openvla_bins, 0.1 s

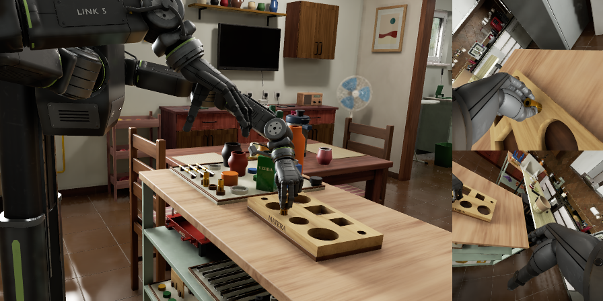R -17 -38 674, -4 97 22, 100 6 -7, 81, tips 13 -10 103, 18 89 104, 3 90 105, -11 90 102, -24 88 86. L 153 142 1053, 0 98 18, -18 -18 97, 11, tips 13 -26 104, 20 -49 105, 5 -51 106, -8 -34 48, -18 -33 44. Base. Camera 426, 4 -98 -21

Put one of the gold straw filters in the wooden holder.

128 128 128 128 128 128 255 128 128 128 128 128 128 128 128 128 128 128 128 128 128 128 127 130 128 128 128 128 0 128 128 128 128 128 128 128 128 128 128 128 128 128 128 128 128 128 128
